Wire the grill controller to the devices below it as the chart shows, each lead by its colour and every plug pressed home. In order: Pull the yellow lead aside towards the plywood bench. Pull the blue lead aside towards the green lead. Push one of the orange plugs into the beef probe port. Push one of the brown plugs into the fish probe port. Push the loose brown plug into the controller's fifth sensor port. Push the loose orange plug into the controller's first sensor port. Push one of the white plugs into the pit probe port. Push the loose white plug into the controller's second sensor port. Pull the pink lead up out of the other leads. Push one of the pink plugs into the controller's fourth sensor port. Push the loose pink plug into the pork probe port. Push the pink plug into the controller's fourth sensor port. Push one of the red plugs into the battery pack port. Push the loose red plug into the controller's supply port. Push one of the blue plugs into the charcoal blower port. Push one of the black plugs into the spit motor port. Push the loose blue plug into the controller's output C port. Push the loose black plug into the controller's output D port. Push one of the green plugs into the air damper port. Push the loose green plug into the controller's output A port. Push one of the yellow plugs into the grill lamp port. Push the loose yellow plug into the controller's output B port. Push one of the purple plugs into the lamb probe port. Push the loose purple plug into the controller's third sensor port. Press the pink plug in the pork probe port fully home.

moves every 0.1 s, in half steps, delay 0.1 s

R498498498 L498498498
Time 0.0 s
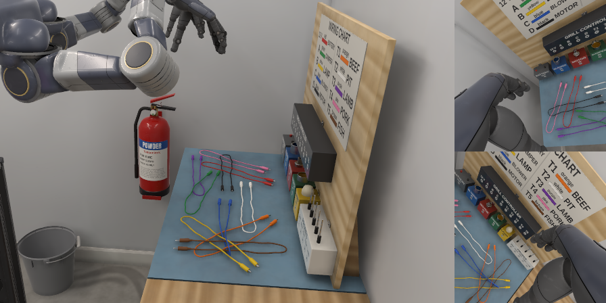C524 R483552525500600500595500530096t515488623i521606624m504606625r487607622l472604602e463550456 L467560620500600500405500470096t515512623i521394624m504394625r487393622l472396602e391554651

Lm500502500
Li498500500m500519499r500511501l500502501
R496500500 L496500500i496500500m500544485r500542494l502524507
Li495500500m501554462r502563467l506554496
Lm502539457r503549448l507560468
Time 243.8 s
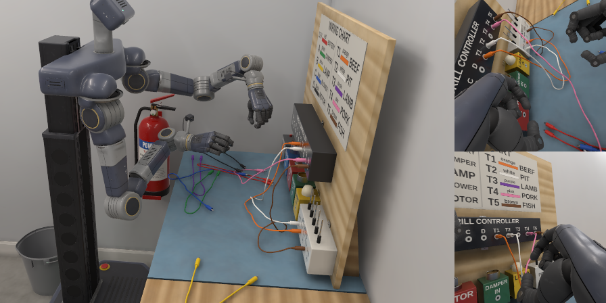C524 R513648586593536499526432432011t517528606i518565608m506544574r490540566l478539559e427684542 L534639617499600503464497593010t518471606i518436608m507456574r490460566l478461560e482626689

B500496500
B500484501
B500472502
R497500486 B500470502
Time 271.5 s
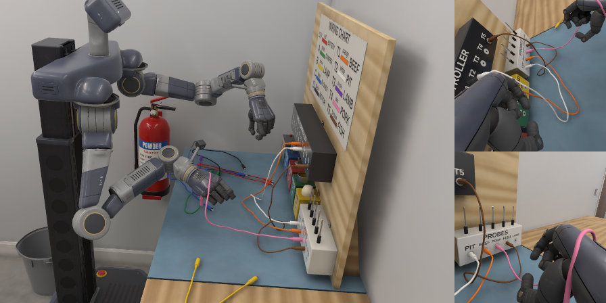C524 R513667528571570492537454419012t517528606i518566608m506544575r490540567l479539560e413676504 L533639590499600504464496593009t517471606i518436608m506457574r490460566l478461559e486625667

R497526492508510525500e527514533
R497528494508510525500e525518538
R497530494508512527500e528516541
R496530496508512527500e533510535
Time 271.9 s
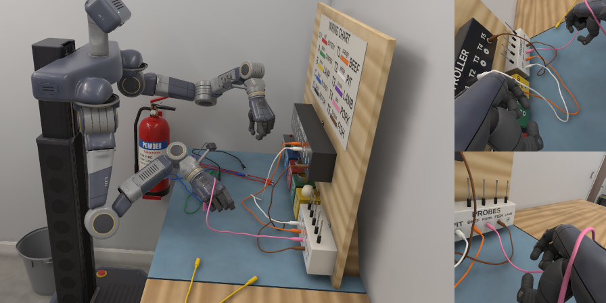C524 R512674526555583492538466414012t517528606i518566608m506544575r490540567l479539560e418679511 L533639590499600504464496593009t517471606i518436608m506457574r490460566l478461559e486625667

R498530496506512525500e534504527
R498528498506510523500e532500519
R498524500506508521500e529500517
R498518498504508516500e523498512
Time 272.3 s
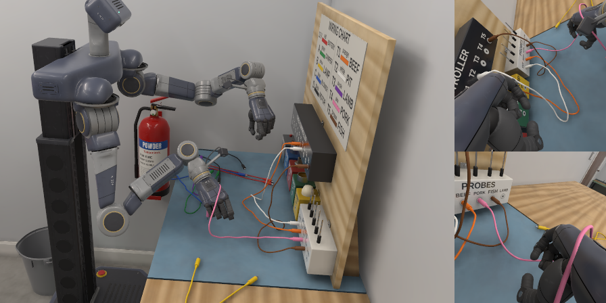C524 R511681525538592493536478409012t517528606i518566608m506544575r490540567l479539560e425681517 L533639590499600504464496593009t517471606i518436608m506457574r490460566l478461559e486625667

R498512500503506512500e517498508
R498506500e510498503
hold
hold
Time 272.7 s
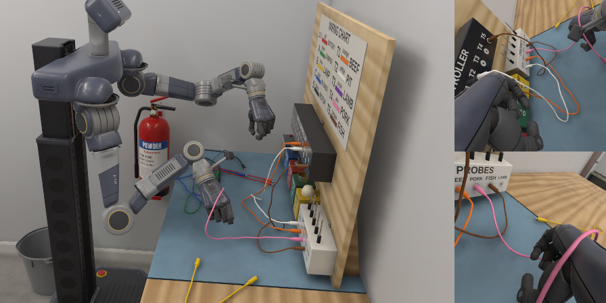C524 R511684525531595493534483408012t517528606i518566608m506544575r490540567l479539560e428681520 L533639591499600504464496593009t517471606i518436608m506457574r490460566l478461559e486625667

hold
hold
hold
hold
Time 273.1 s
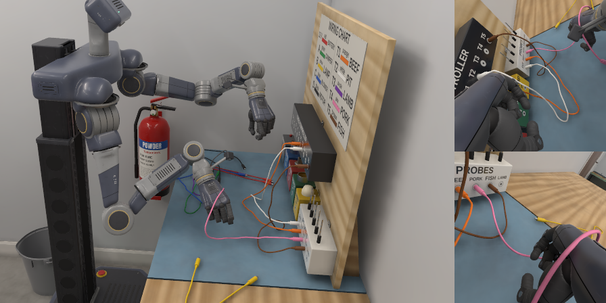C524 R511683525531595493534482408012t517528606i518566608m506544575r490540567l479539560e428681519 L533639591499600504464496593009t517471606i518436608m506457574r490460566l478461559e486625667

hold
hold
hold
R494500501502496504500
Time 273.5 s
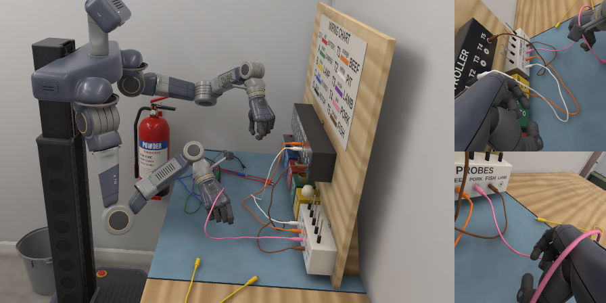C524 R511683525531595493534482408012t517528606i518566608m506544575r490540567l479539560e428681519 L533639591499600504464496593009t517471606i518436608m506457574r490460566l478461559e486625667

R490500501501490508500e497504508
R484500501501486514500e493508515
R480502502501482516500e492508517
R478502502500480518500e490506517
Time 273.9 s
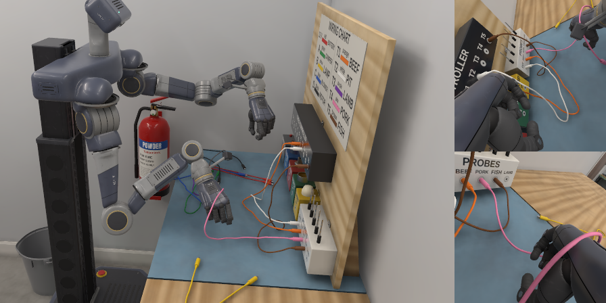C524 R509684525524597496542486410012t517528606i518566608m506544575r490540567l479539560e427682521 L533639590499600504464496593009t517471606i518436608m506457574r490460566l478461559e486625667

R476502500502480520500e493506515
R474502502502478520500e495504516
R472502503500478520500e497506514
R468500503500478520500e499504512
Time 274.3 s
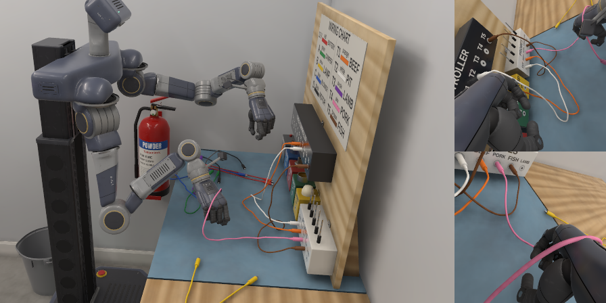C524 R503685526509600500558495419012t517528606i518566608m506544575r490540567l479539560e425683525 L533639590499600504464496593009t517471606i518436608m506457574r490460566l478461559e486625667

R466500503502480520500e497502510
R462498502501484516500e491504513
R457498504499488510500e482508522
R455498506e476508524
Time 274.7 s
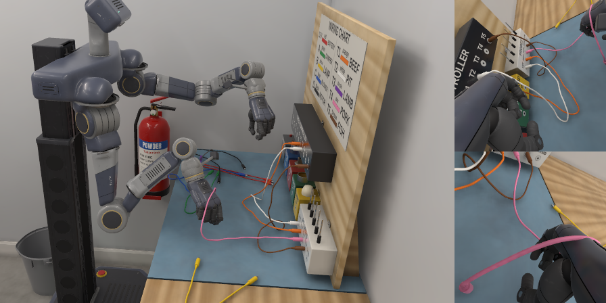C524 R495685526496600501569504427012t517528606i518566608m506544575r490540567l479539560e423684528 L533639590499600504464496593009t517471606i518436608m506457574r490460566l478461559e486625667

R459496504e474506520
R468496503e478504516
R476498502e485502513
Re493500505
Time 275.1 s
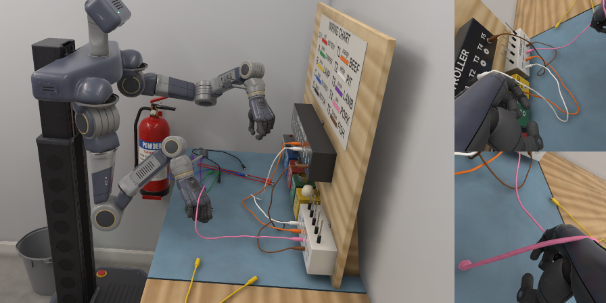C524 R487684527495600501570504428012t517528606i518566608m506544575r490540567l479539560e417686533 L533639591499600504464496593009t517471606i518436608m506457574r490460566l478461559e486625667

R496500502
hold
hold
R498498500
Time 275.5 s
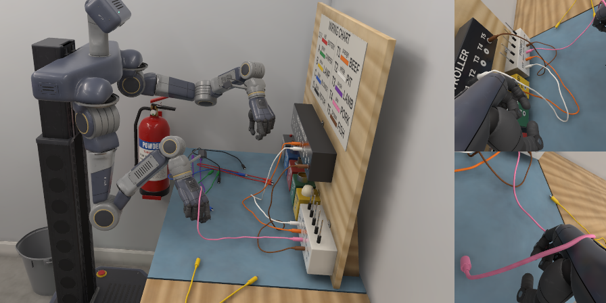C524 R486684527495600501569504428012t517528606i518566608m506544575r490540567l479539560e416686534 L533639591499600504464496593009t517471606i518436608m506457574r490460566l478461559e486625667

hold
hold
hold
hold
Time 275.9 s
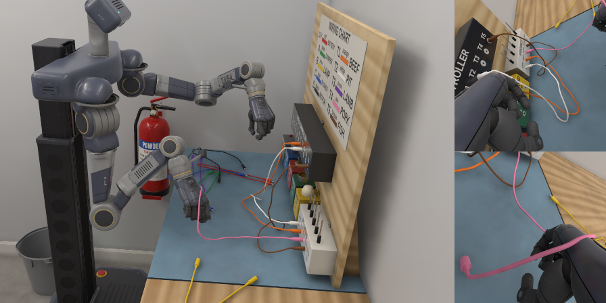C524 R486684527495600501569504428012t517528606i518566608m506544575r490540567l479539560e416686534 L533639591499600504464496593009t517471606i518436608m506457574r490460566l478461559e486625667

R490506499504502504500
R480512498505506507500
R470516495507508509500
R463516492507508511500
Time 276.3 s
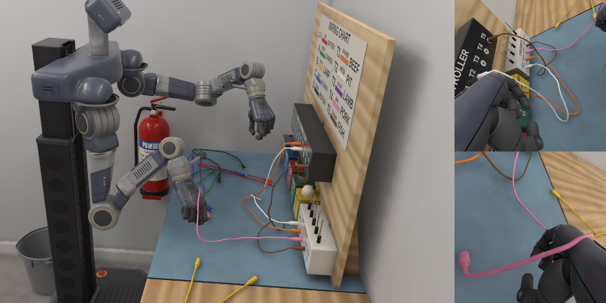C524 R483686527491600504567509426012t517528606i518566608m506544575r490540567l479539560e415686535 L533639591499600504464496593009t517471606i518436608m506457574r490460566l478461559e486625667

R457514490507508511500
R451510487507508509500
R449506487507508509500
R449504485507508509500
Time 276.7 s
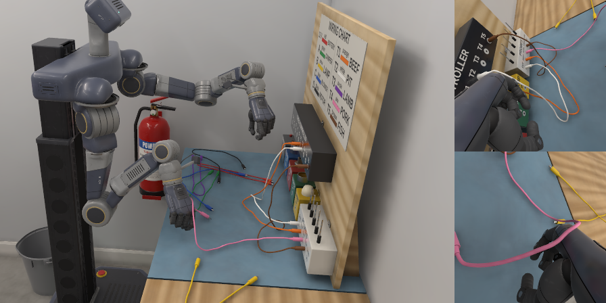C524 R474689525484598511562518423012t517528606i518566608m506544575r490540567l479539560e409687540 L533639591499600504464496593009t517471606i518436608m506457574r490460566l478461559e486625667

R455502486505506507500
R461502488503504506500
R469502491
R478500494502502502500
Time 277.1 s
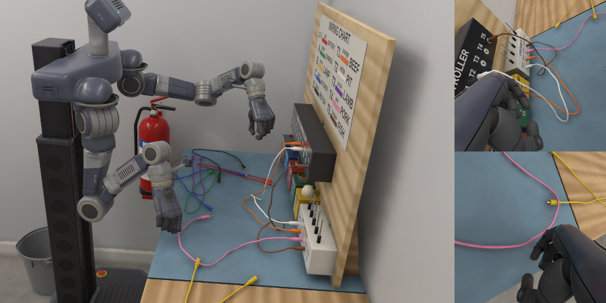C524 R464690522480597515557524422012t517528606i518566608m506544575r490540567l479539560e404687546 L533639591499600504464496593009t517471606i518436608m506457574r490460566l478461559e486625667

R488500497
hold
hold
hold
R521484490489500493500t500502499i500498499m500500499r500500499 L499492486499508488500t500501500i500499500
